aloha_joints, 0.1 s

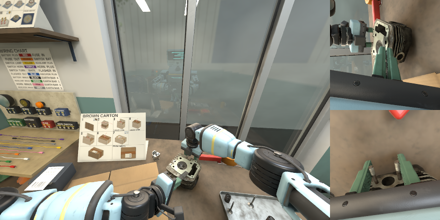R joints 105 20 -86 47 82 -81 -105, 663 -220 38, 1 1 -100, -74 -68 -1, 47. L joints 100 22 -98 116 11 -49 -17, 487 -98 133, 58 -68 -45, -29 34 -89, 1. Torso joints 407. Base. Head -7 23. Camera 204 -12 569, 91 -12 -39, -13 -99 0
[1.752, 0.385, -1.705, 2.021, 0.198, -0.849, -0.299, 0.01, 1.824, 0.347, -1.506, 0.827, 1.435, -1.420, -1.831, 0.42, 0.407, 0.000, 0.000, 0.000, -0.129, 0.403]

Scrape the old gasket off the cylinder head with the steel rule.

[1.804, 0.424, -1.724, 2.104, 0.316, -0.909, -0.316, 0.00, 1.824, 0.348, -1.506, 0.826, 1.435, -1.419, -1.830, 0.33, 0.407, 0.000, 0.000, 0.000, -0.127, 0.403]
